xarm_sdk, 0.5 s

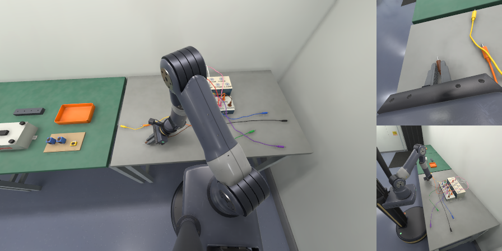R 314 379 15, -21 72 -66, 96 28 0, 11. Base. Camera 7 156 740, 50 1 -87, 3 -100 0
arm.set_servo_cartesian([314.5, 379.3, 15.5, 179.6, -48.8, 106.4])
arm.set_gripper_position(82)
base.move(0.0, 0.0, 0.0)

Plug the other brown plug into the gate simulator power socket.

arm.set_servo_cartesian([319.4, 375.7, 69.1, 179.0, -47.4, 106.9])
arm.set_gripper_position(0)
